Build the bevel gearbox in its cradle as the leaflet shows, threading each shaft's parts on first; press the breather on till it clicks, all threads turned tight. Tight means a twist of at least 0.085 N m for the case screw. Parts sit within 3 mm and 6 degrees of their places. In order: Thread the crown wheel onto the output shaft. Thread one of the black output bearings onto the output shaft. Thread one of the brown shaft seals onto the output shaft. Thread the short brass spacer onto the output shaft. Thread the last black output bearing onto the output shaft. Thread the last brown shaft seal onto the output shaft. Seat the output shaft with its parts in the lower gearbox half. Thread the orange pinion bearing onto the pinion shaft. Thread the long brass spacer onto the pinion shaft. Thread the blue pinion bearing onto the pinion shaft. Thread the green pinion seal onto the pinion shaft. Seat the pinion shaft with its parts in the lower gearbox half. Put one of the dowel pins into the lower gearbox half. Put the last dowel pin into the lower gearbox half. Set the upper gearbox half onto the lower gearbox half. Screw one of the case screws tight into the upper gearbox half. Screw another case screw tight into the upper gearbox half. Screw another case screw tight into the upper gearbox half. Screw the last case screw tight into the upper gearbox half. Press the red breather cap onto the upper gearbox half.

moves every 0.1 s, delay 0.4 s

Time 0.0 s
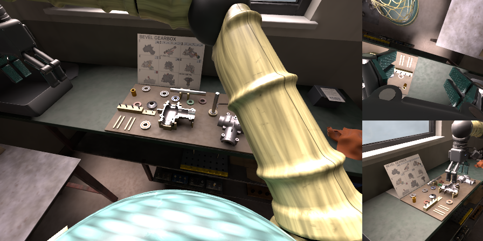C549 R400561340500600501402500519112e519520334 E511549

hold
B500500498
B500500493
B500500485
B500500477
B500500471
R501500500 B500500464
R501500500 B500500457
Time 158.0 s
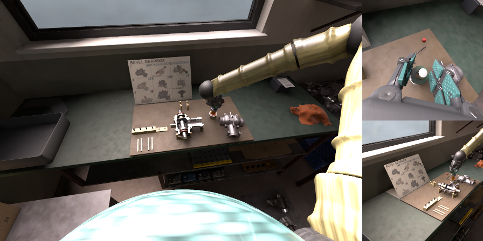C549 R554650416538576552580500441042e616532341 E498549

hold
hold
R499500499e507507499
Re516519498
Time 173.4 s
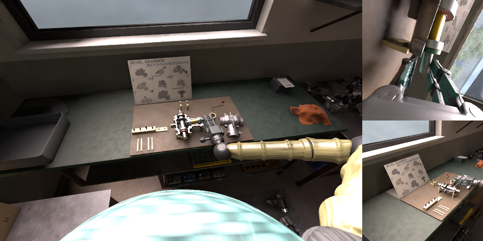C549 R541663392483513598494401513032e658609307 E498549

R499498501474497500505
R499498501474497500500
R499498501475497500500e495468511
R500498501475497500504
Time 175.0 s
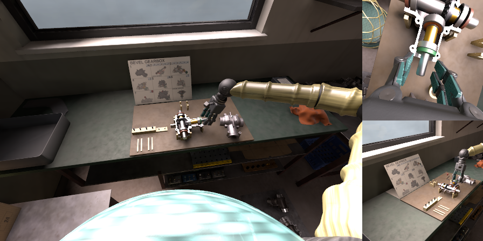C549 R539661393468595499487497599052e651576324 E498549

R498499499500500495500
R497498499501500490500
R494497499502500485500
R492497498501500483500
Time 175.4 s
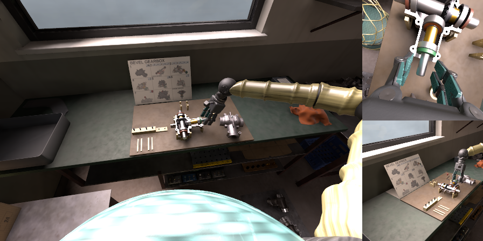C549 R539661393468595497487498599052e650576325 E498549

R493498498501500485500
R496498499501500490500
hold
R499499500
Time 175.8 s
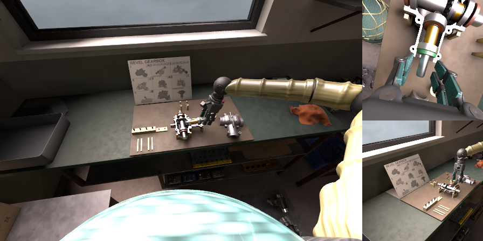C549 R538661393481598499487499599052e645572329 E498549

R499500500500500499500
R499500500500500499482
hold
hold
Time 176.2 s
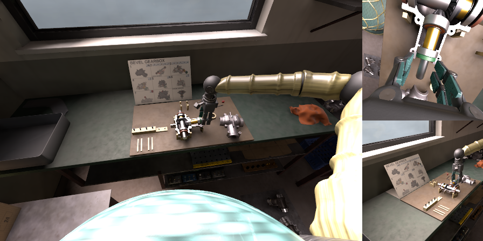C549 R536660392496600500487500599052e638567335 E498549

hold
hold
R501499500
R502498500
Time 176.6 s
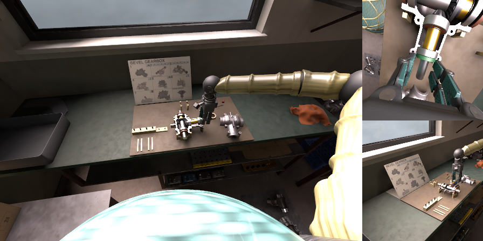C549 R536660392497600500487500599043e637567336 E498549

R504498500
R505499501
R504500501
R502501500
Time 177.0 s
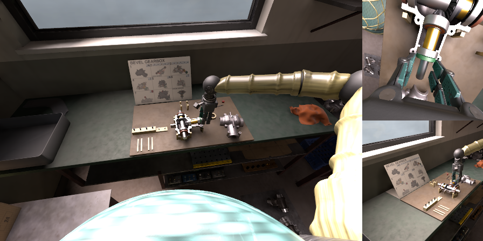C549 R536660392497600500487500599043e638567336 E498549

R500502499e503505498
R498503499
R498503500
R498504500
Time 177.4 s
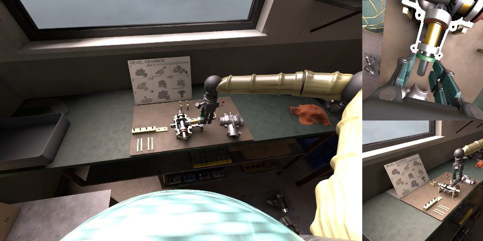C549 R538660393497600500487500599043e638567335 E498549

R499505500
R499505500500500500512
hold
hold
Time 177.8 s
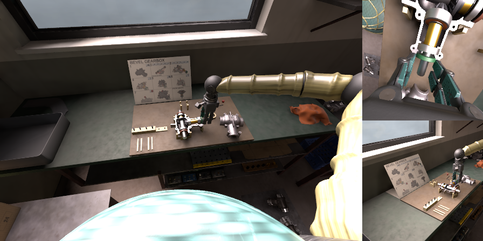C549 R538660393496600500487500599043e639568335 E498549

hold
hold
hold
hold
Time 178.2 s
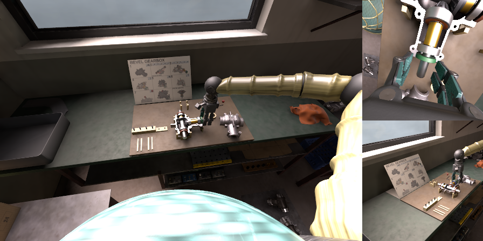C549 R538661393496600500487500599055e639568335 E498549

R499497499
R498494499500500499500
R493494499500500498500
R487496498501499497500
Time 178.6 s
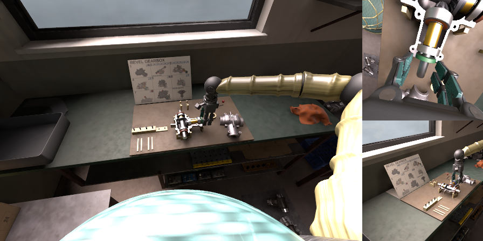C549 R538661393496600500487500599055e639568335 E498549

R487498498
R490499498500500498500
hold
R499500500
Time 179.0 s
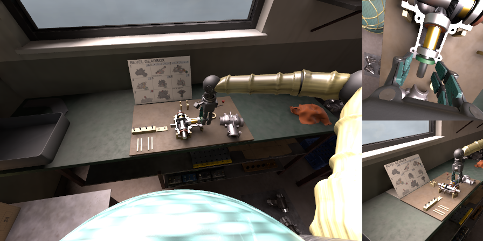C549 R535659392498600500486500599055e637567336 E498549

hold
R499500500500500500483
hold
hold
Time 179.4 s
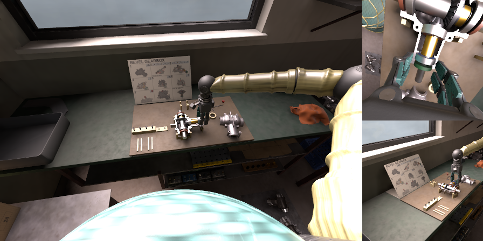C549 R532659392501600500486500599055e634566339 E498549

hold
R500500499
R501500500500500501500
R503500500500500502490
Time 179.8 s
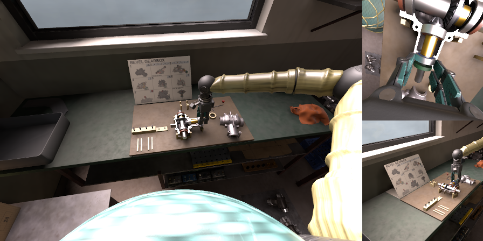C549 R532659392500600500486500599045e633566339 E498549

R504500500500500502500
R504501500499500502500
R502502500
R501503501
R500502500501500499500
